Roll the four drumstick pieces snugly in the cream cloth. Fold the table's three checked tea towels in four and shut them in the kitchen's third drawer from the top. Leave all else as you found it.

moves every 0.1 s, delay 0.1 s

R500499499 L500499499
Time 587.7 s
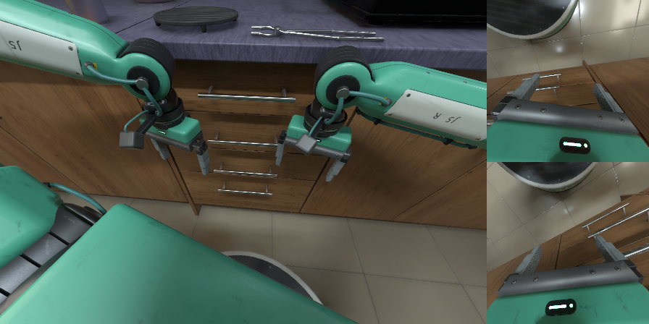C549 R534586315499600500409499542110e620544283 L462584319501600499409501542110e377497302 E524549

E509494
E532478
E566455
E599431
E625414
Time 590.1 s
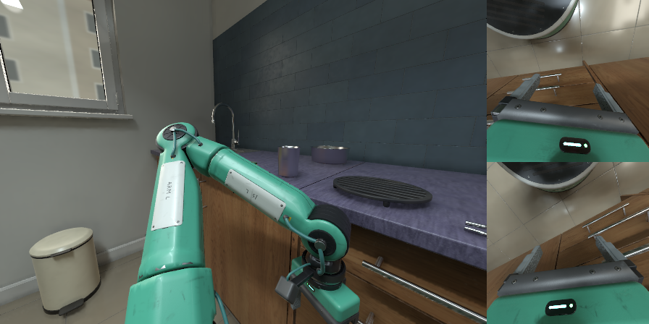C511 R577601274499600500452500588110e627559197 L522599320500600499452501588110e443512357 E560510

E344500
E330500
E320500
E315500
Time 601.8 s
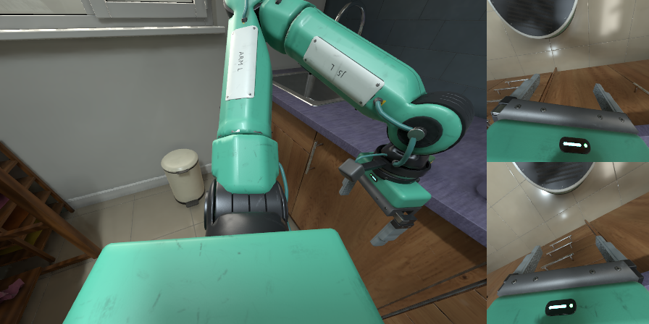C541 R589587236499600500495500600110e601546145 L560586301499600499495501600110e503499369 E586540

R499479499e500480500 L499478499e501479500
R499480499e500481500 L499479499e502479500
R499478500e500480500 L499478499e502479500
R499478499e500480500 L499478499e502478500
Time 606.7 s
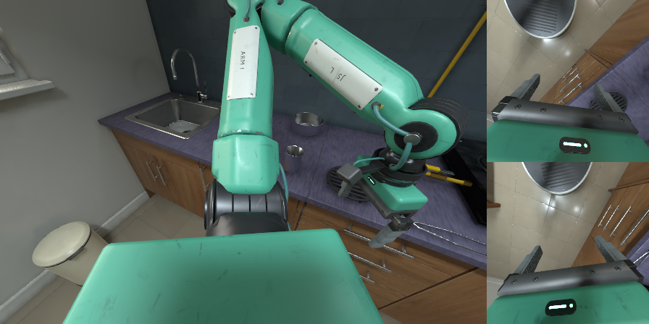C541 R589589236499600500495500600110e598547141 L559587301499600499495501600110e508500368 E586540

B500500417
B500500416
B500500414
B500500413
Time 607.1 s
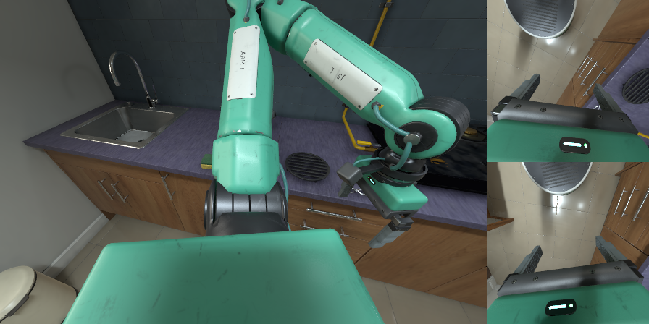C541 R589589236499600500495500600110e598547141 L559587301499600499495501600110e508500368 E586540

B500500412
B500500411
B500500410
B500500410
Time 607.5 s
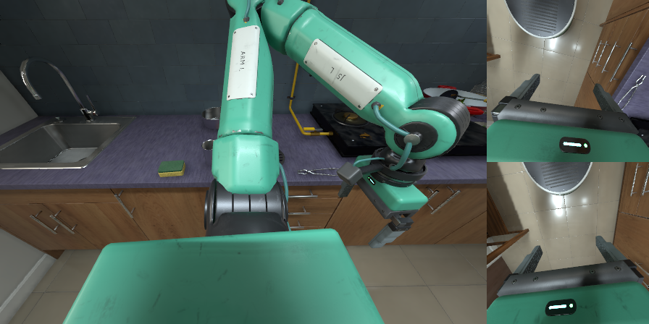C541 R589589236499600500495500600110e598547141 L559587301499600499495501600110e508500368 E586540

B500500410
B500500410
B500500410
B500500411
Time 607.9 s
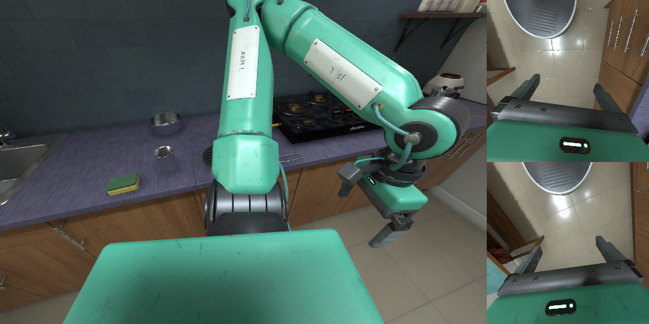C541 R589589236499600500495500600110e598547141 L559587301499600499495501600110e508500368 E586540

B500500411
B500500412
B500500413
B500500414
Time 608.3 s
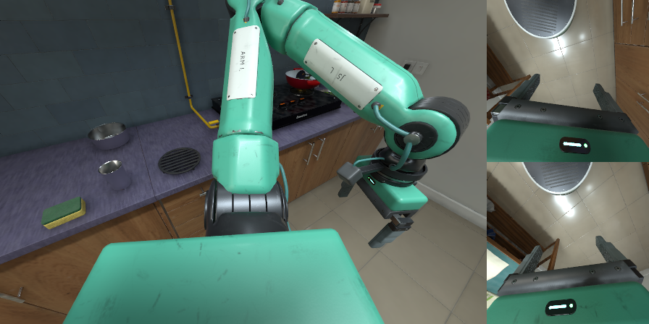C541 R589589236499600500495500600110e598547141 L559587301499600499495501600110e508500368 E586540

B500500415
B500500417
B500500419
B500500421
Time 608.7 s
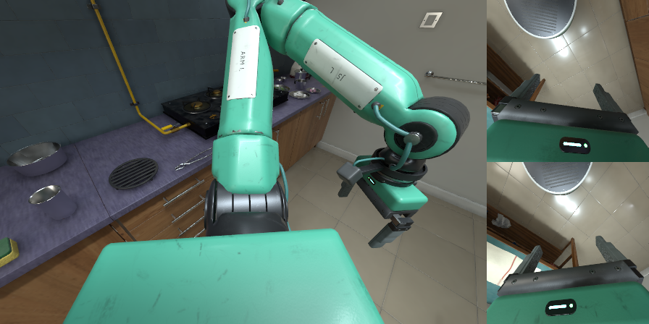C541 R589589236499600500495499600110e598547141 L559587301499600499495501600110e508500368 E586540

B500500423
B500500425
B500500427
B500500430
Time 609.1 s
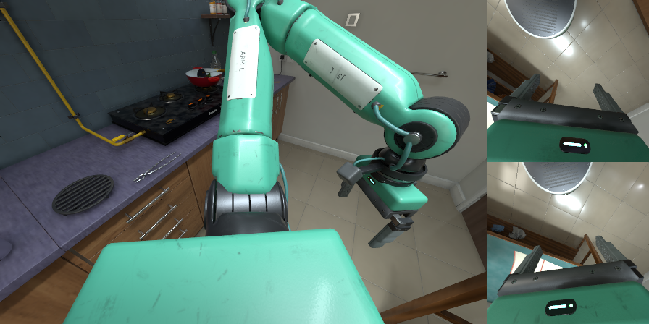C541 R589589236499600500495500600110e599547142 L559587301499600499495501600110e507500368 E586540

B500500433
B500500436
B500500439
B500500443
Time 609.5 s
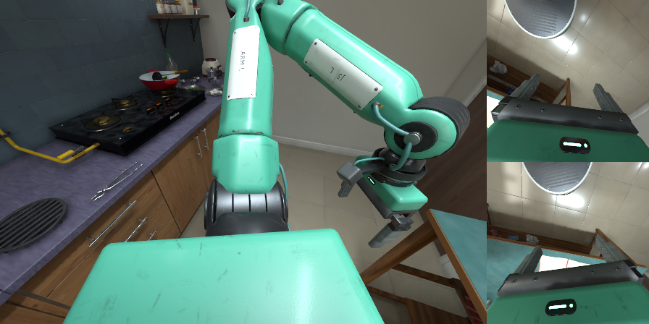C541 R589589236499600500495500600110e599547142 L559587301499600499495501600110e507500368 E586540

B500500446
B500500450
B500500453
B500500457
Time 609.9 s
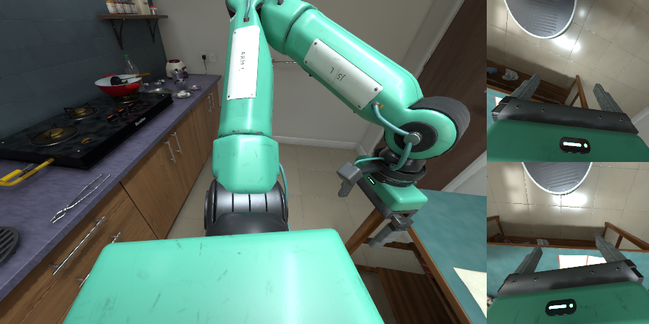C541 R589589236499600500495499600110e600547143 L559587301499600499495501600110e506500368 E586540

B500500460
B500500464
B500500468
B500500473
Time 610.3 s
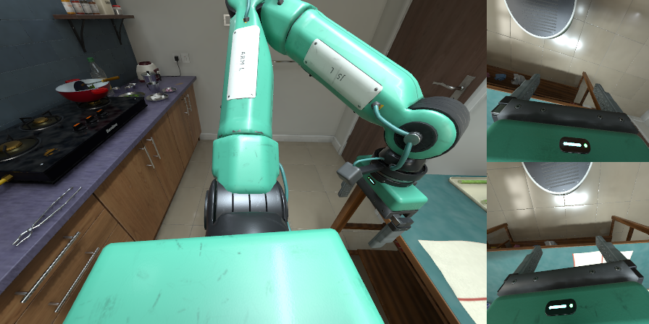C541 R589589236499600500495499600110e600547143 L559587301499600499495501600110e505500368 E586540

B500500477
B500500481
B500500485
B500500489
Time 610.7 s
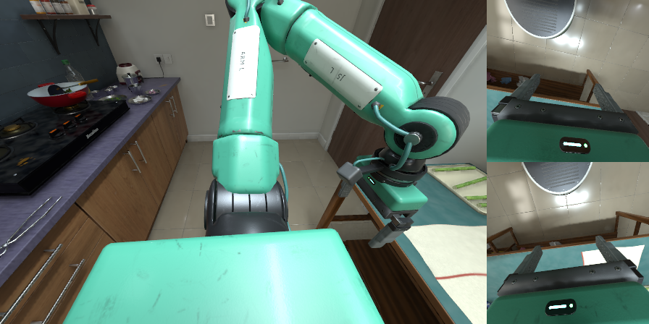C541 R589589236499600500495500600110e601547144 L559587301499600499495501600110e504500368 E586540

B500500493
hold
hold
hold
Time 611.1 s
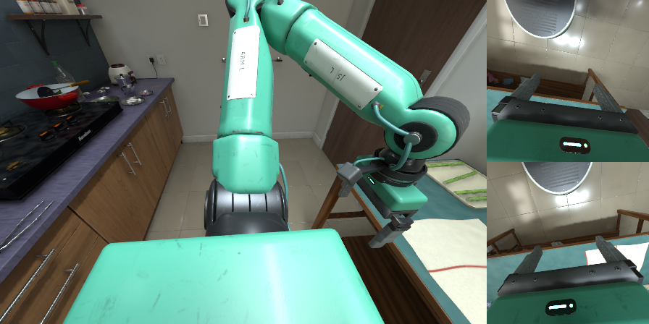C541 R589589236499600500495500600110e601547145 L559587301499600499495501600110e504500369 E586540

E492499
E473498
E444496
E412495
E382493
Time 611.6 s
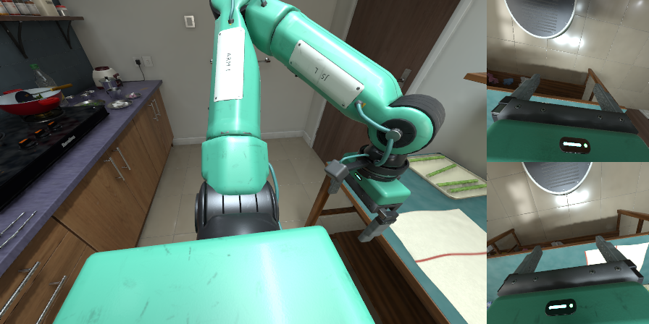C540 R587589248499600500481500598110e611547159 L549588309499600499481501598110e485500368 E578540

E359492
E344491
E338491
E341491
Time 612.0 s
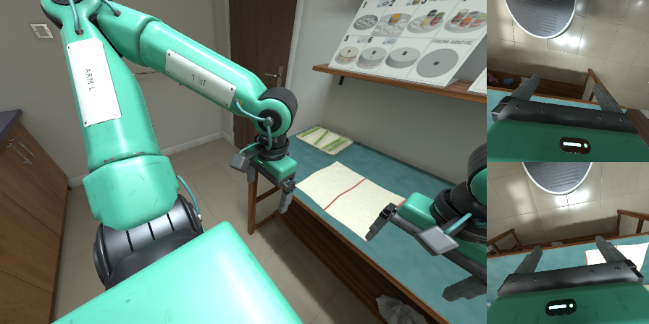C538 R561590295499600500430500571110e630548234 L496588324500600499430501571110e409501338 E545538

E353491
E374492
E402494
E436496
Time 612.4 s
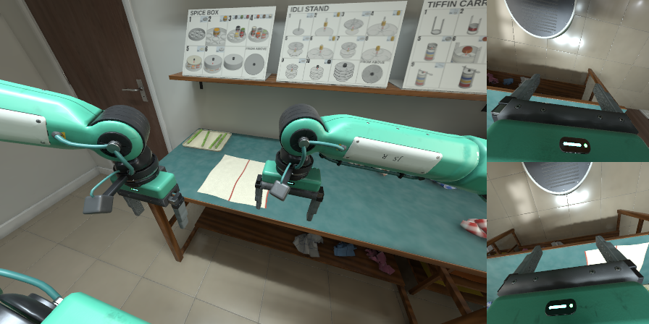C536 R507591320499600499401500513110e599549315 L437589303501600499401501513110e361502261 E507535

hold
hold
hold
hold
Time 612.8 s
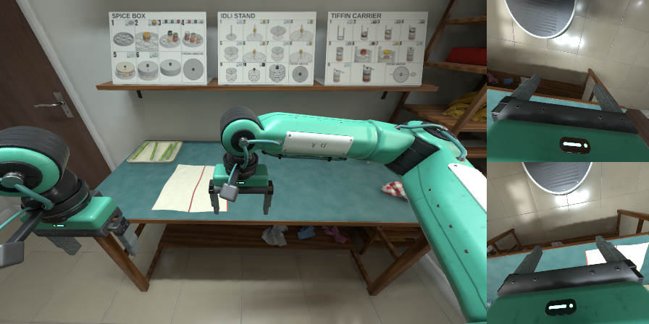C536 R496591320500600499400500502110e588549326 L429589295501600499400501502110e358502245 E500535

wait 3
B502502500
B508507499
B517515499
B525522499
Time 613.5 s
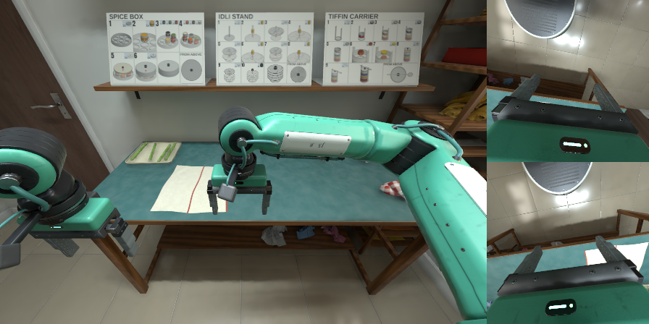C536 R496590320499600500400499501110e586549328 L429589296501600500400501502110e356502247 E500535

B533529499
B539534499
B544539499
B548542499
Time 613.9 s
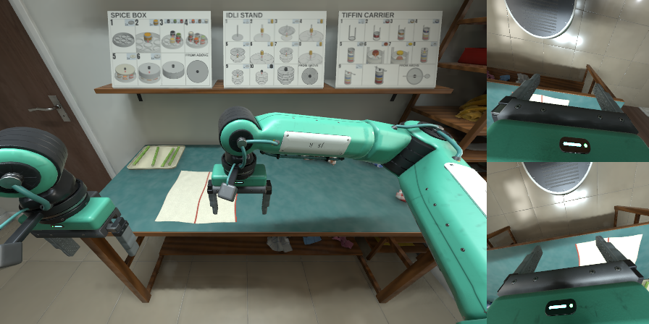C536 R496591320499600499400499502110e585549329 L429589296501600499400501502110e355502247 E500535

B550545499
B551546499
B551545498
B550543498
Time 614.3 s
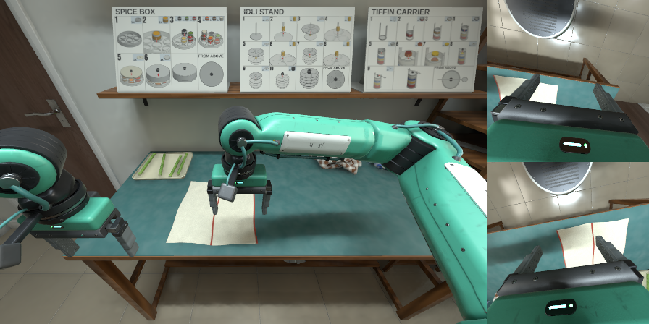C536 R496591320500600499400500501110e586549329 L429589295501600499400501502110e356502247 E500535

B546540499
B541537499
B535531499
B529525499
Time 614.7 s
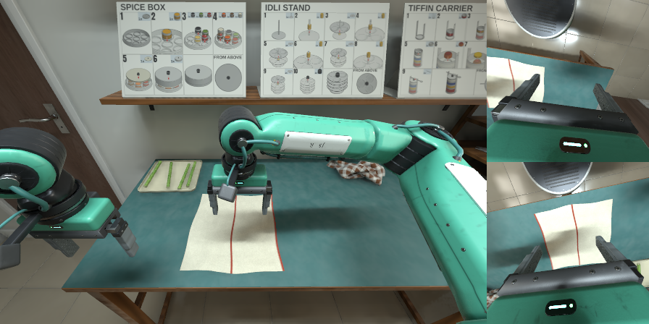C536 R496591320500600499400500501110e587549327 L429589295501600499400501502110e357502245 E500535

B521518500
B513511500
hold
hold
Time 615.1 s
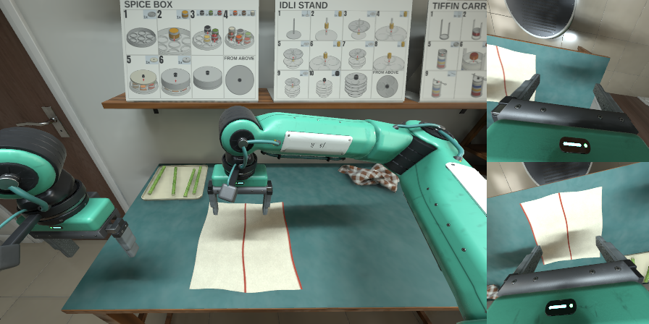C536 R496591319500600499400500501110e589549325 L429589295501600499400501502110e358502243 E500535

hold
hold
hold
E500505
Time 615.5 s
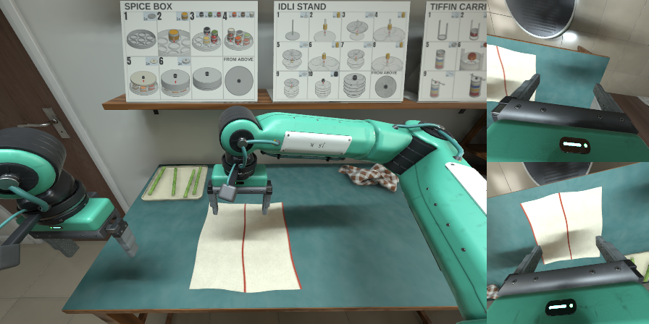C536 R496591320500600499400500502110e588549326 L429589295501600499400501502110e358502244 E500535

E500522
E500546
E500561
R501499499 L501499499 E500555
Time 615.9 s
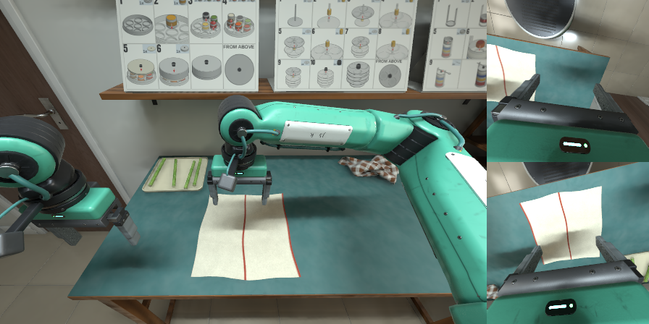C542 R496588321500600499400500501110e588547327 L429587296501600499400501501110e358500245 E500541

hold
hold
hold
hold
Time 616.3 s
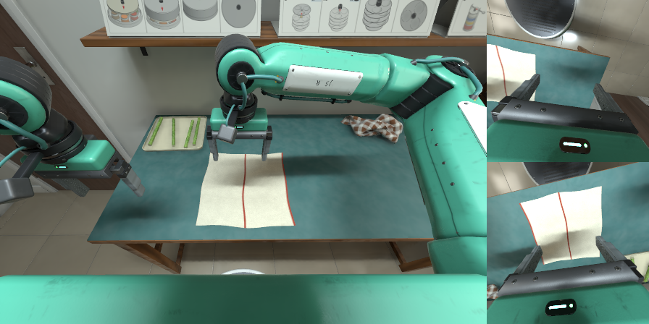C551 R496585322500600499400500501110e588544328 L429584297501600499400501501110e358496246 E500550

hold
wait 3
R500499497499500501500
R498499494497501503500e503500499
R497499490495502504500e504500499
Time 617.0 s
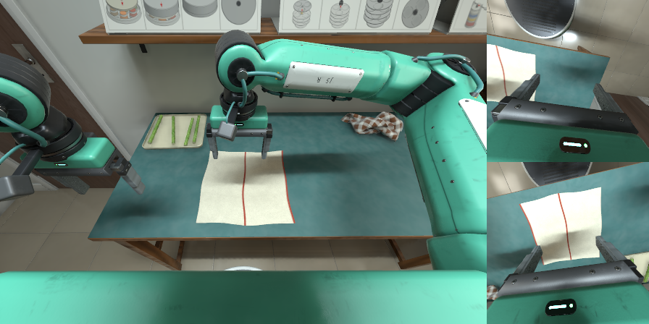C551 R495585321498600497400498502110e588544328 L429584297501600499400501501110e358496246 E500550

R495499486492503506500e506499498
R492498482489504508500e507500498
R490496479487506510500e508500497
R488492477485507511500e512498496
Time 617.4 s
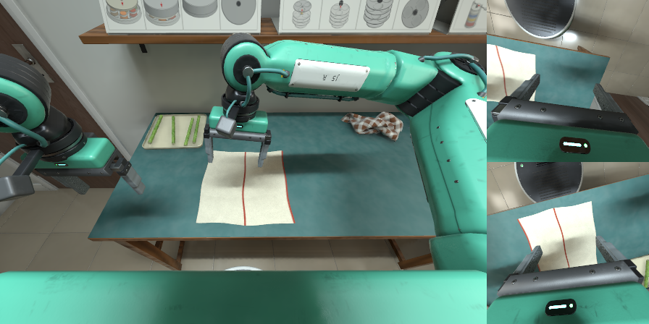C551 R491584313484597481402486511110e591543327 L429584297501600499400501501110e358496246 E500550

R487489474482509512500e513498495
R484484473480511513500e514498495
R482478473477514514500e516498494
R481472476475516515500e517498493
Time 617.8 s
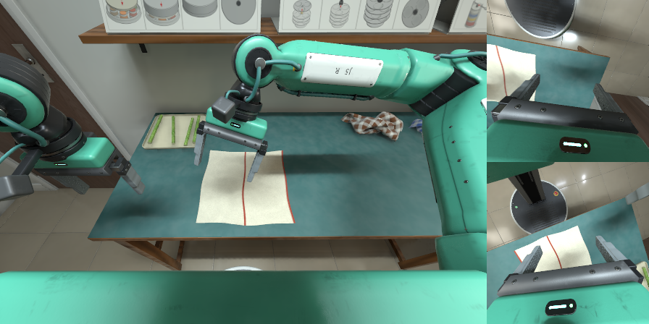C551 R485578304465585461408476530110e596541325 L429584297501600499400501501110e358496246 E500550

R479465480473518516500e518501493
R479459486471521516500e519501492
R479454495468524515500e520500491
R480450505466526515500e520499490
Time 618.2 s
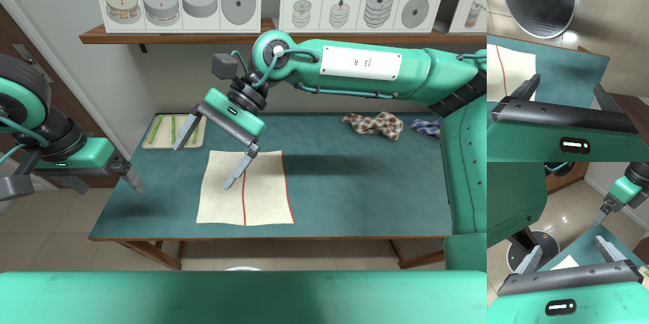C551 R475562298435554447428477566110e604540321 L429584297501600499400501501110e358496246 E500550

R483448517464529514500e521500489
R487449530463531513500e522500488
R493452543462533512500e520502488
R500459554461534511500e521502487
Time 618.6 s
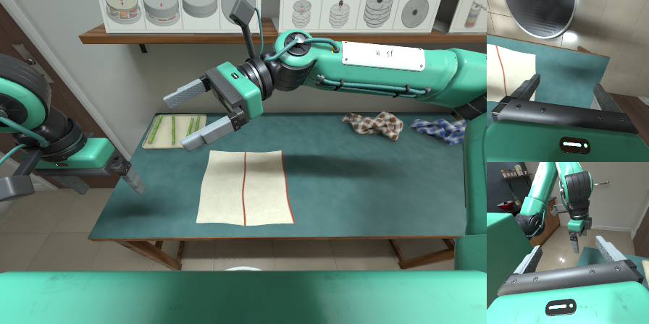C551 R469541311407514465466511594110e612539316 L429584297501600499400501501110e358496246 E500550

R509469563459536510500e521502486
R518481570458537508500e521500485
R527495573458537506500
R536509572459537504500
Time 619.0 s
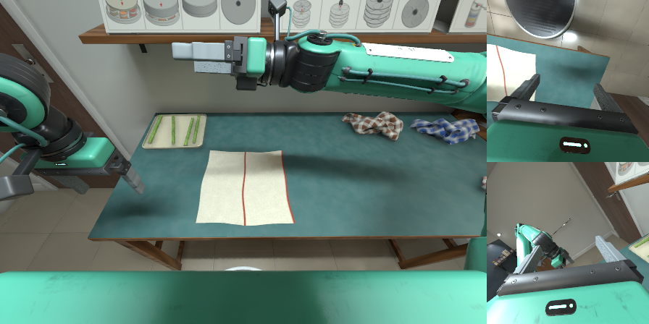C551 R476533339401496515509564576110e621539310 L429584297501600499400501501110e358496246 E500550

R545523566459537502500e520500484
R553534557459536501500e519502484
R559545545459535499500e518503484
R562553532460534498500e517502484
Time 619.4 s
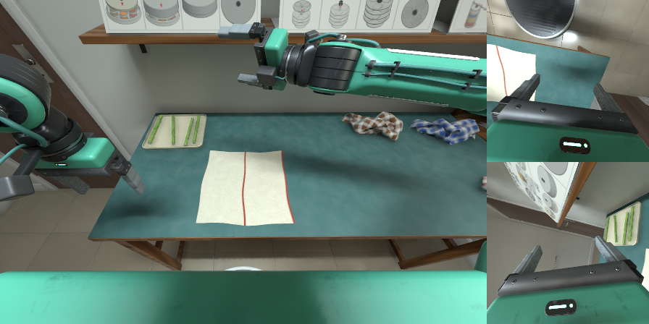C551 R497547364422518560533593515110e629539303 L429584297501600499400501501110e358496246 E500550

R563556517461533496500e515502485
R563557503462530494500
R561556489463528493500
R558551478465526492500
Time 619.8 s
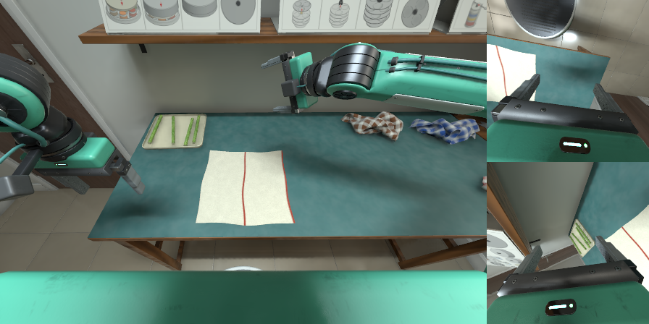C551 R524571366454559566531581449110e636540296 L429584297501600499400501501110e357496246 E500550

R554545469467523492500
R549539463469520491500
R544532460471517491500
R539526459474515491500
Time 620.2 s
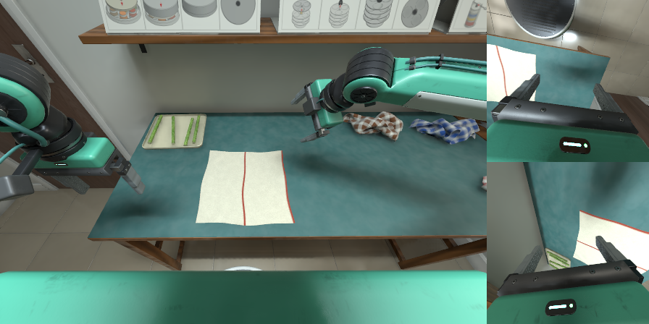C551 R545588352479588542517546413110e640540289 L429584297501600499400501501110e357496246 E500550

R533519459476513492500
R529513461479510492500
R524509465482508493500
R519506470485506494500
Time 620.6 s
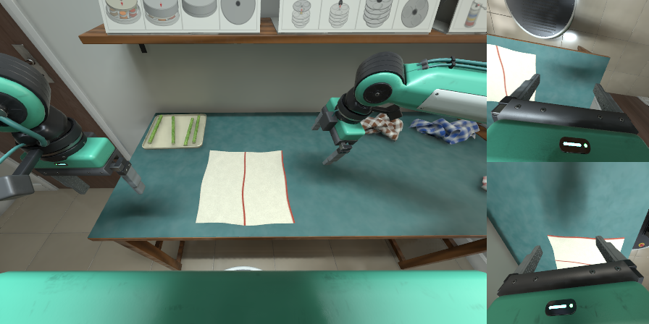C551 R557594336494599515505515401110e643540285 L429584297501600499400501501110e357496246 E500550

R515503476488504496500
R511501482491503497500
R507500488494502497500
R503500494497501498500
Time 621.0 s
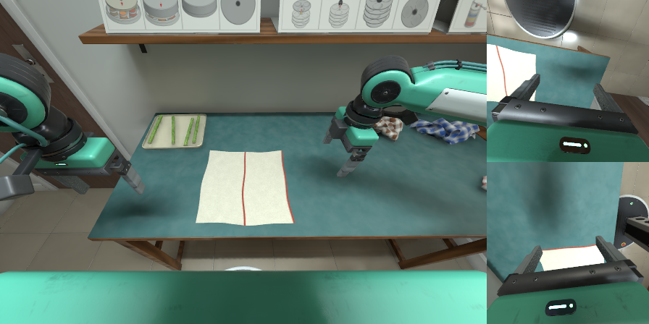C551 R562595328500600501501501400110e644541283 L429584297501600499400501501110e357496246 E500550

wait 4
R500499499
R500498498
hold
hold
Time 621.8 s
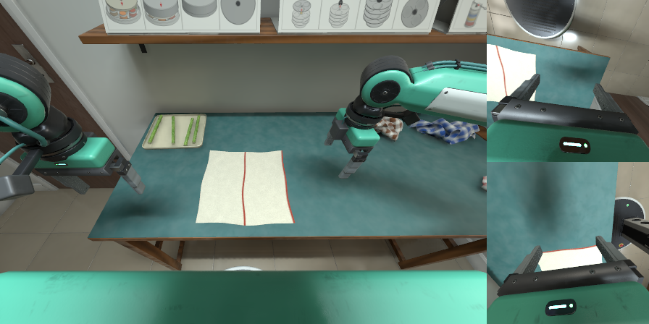C551 R562595327500600500500500400110e644541283 L429584297501600499400501501110e357496246 E500550

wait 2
L501499499500498499500
L503498499500495496500
L506497500500491493500e496504495
L509496501500486489500e496505491
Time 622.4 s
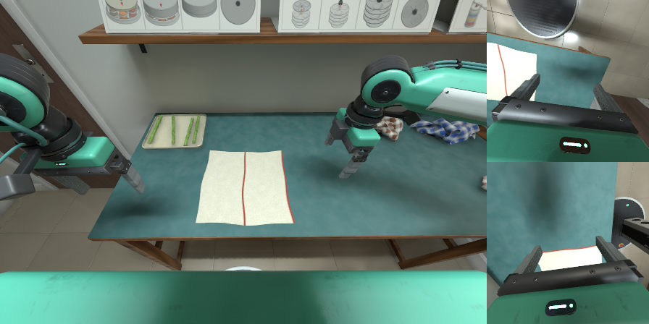C551 R562595327500600500500500400110e644541283 L430583297505600499400505496110e356498245 E500550

L512495503500482486500e493508489
L515492505499479483500e490512488
L517488508497475480500e489514487
L518484511496471476500e488517485
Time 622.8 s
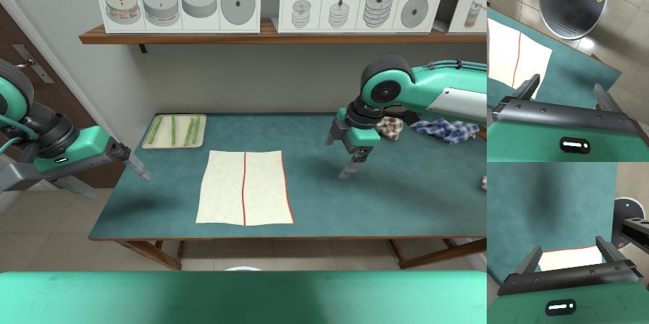C551 R562595327500600500500500400110e644541283 L435581299526597502408525469110e353502239 E500550

L519480515495468473500e485521483
L518474519493466469500e486524484
L515469524490464466500e485528484
L511463529486462463500e484530486
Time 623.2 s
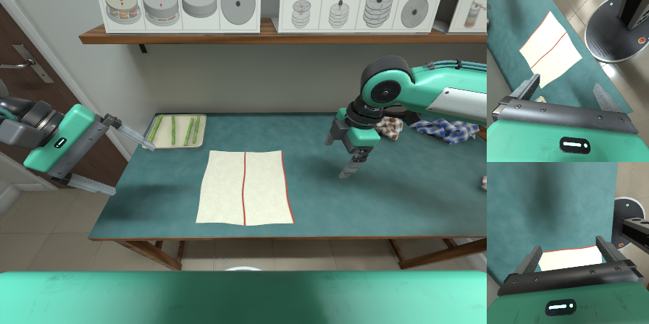C551 R562595327500600500500500400110e645541283 L443571307559579513450550429110e346512232 E500550

L505459533483462459500e484534488
L497456537480463456500e484536490
L488456540477464453500e485540493
L479458543474465450500e487541497
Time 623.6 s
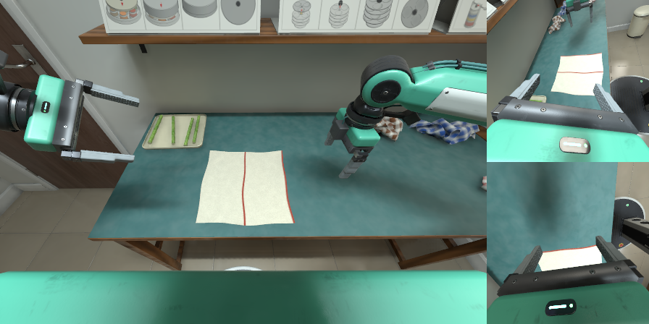C551 R562595327500600500500500400110e645541283 L443552324584536541533526409110e340527228 E500550

L471462546471467447500e488542502
L465469547468470445500e489543508
L461478547466474443500
L461489546466476442500
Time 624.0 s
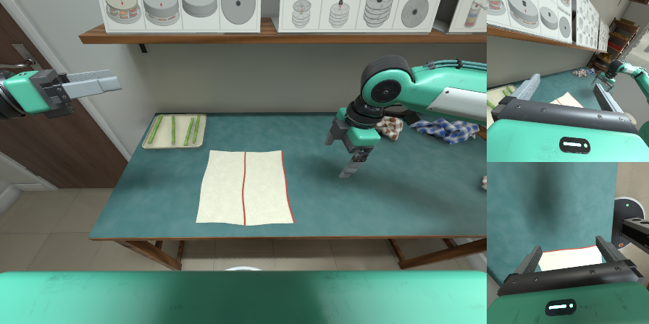C551 R562595327500600500500500400110e645541283 L431540342575502567561456434110e336544230 E500550

L463501546464478442500
L468513544463481443500
L474525541462483444500
Re500500500 L482536538461483447500e502527536
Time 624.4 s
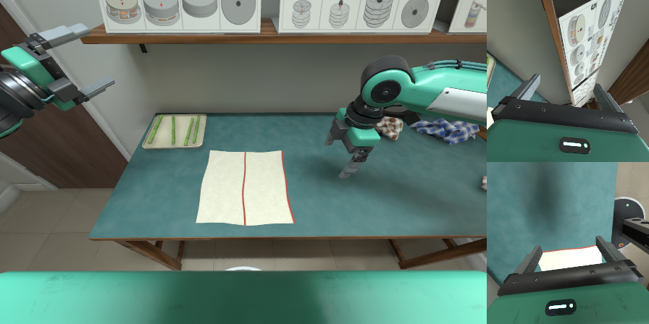C551 R562595327500600500500500400110e645541283 L416543362547494588508401489110e335558241 E500550

L491545533460483451500e504521540
L501550527459483455500e507514544
L511555519459484460500e509511544
L518554509459484466500e511506544
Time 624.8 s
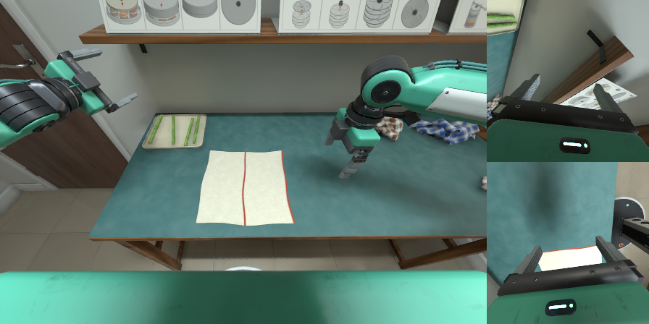C551 R562595327500600500500500400110e645541283 L414563375529524593441428537110e337565257 E500550

L523551500459484472500e511500542
L525546491461484478500e514495542
L525541484462483483500e514491539
Re500500501 L523534478464484488500e514488536
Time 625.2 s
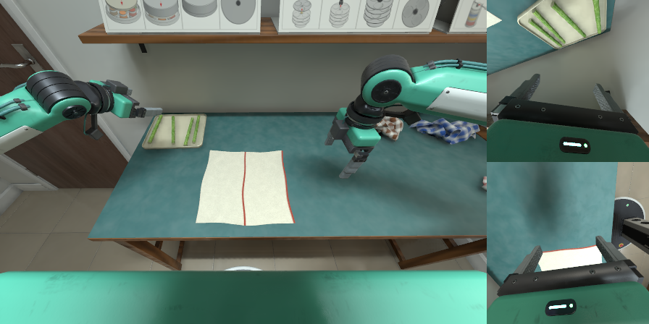C551 R562595327500600500500500400110e645540283 L423583374525564573412482545110e343563274 E500550

L519527475467485493500e515485533
Re499500501 L515521472469486497500e515484530
Re499499501 L512514472472487500500e515482527
L509509472475488503500e514484524
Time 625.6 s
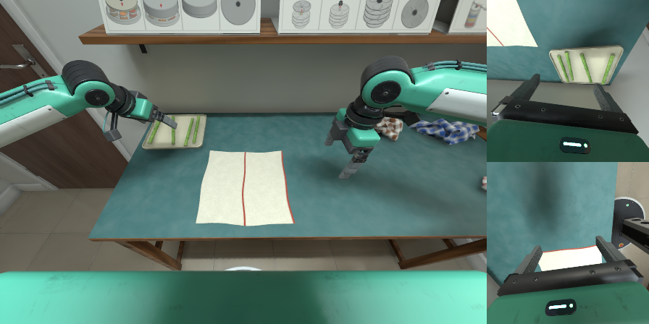C551 R562595327500600500500500400110e645541283 L431595363518590541404508526110e348557285 E500550

Re500503502 L506504473478489504500e515483520
L503501475481490505500e512485517
L501499479484492505500e511486514
L501497483487494505500e510486512
